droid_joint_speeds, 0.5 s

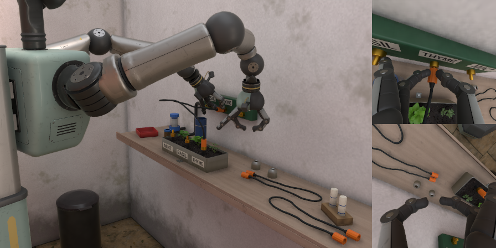R joints 129 48 -132 87 -70 24 14, 604 -382 1008, 14 7 -99, -37 93 1, 20, tips 0 -20 129, 23 102 129, 0 18 131, -23 100 131. L joints 110 -7 -126 53 -33 10 -111, 799 -124 1025, 59 -34 -73, -21 -94 27, 9, tips 0 12 143, 23 -89 140, 0 -14 146, -23 -90 139. Torso joints 686. Base. Camera -482 -989 1349, 75 61 -25, 64 -77 1

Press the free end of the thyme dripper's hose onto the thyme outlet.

[-0.02, -0.01, 0.00, -0.03, 0.01, 0.01, -0.01, 0.84, 0.000, 0.000, 0.000, 0.000, 0.000, 0.000, 0.000, 0.000, 0.000, 0.000, 0.000, 0.000, -0.11, -0.06, 0.07, -0.23, -0.07, 0.04, -0.15, 1.00, 0.000, 0.000, 0.000, 0.000, -0.005, -0.004, 0.000, 0.000, 0.000, 0.000, 0.000, 0.000, 0.001, -0.001, 0.000, 0.001]
